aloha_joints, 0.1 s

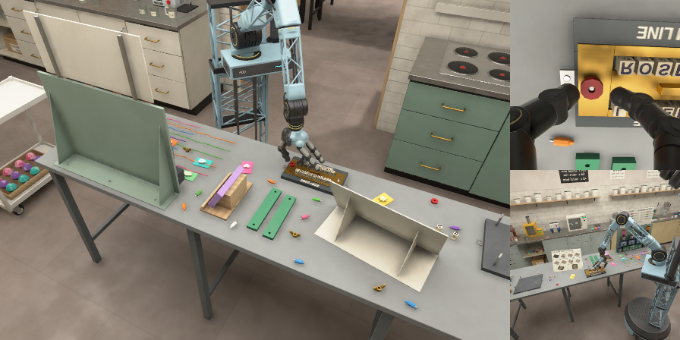R joints -5 45 -4 110 8 25 -49, 683 30 64, 2 1 -100, 71 70 2, 33, tips 0 -29 176, 30 125 157, 0 27 178, -30 125 156. Torso joints 632. Base. Camera 1905 -543 1192, -71 23 -66, 31 95 -1
[-0.092, 0.779, -0.064, 1.918, 0.143, 0.431, -0.858, 0.22, 0.000, -0.029, 0.176, 0.030, 0.125, 0.157, 0.000, 0.027, 0.178, -0.030, 0.125, 0.156, 0.632, 0.000, 0.000, 0.000]

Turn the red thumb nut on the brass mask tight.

[-0.011, 0.783, 0.031, 1.913, 0.008, 0.436, -1.204, 0.22, 0.000, -0.029, 0.176, 0.030, 0.125, 0.157, 0.000, 0.027, 0.177, -0.030, 0.125, 0.156, 0.634, 0.000, 0.000, 0.001]
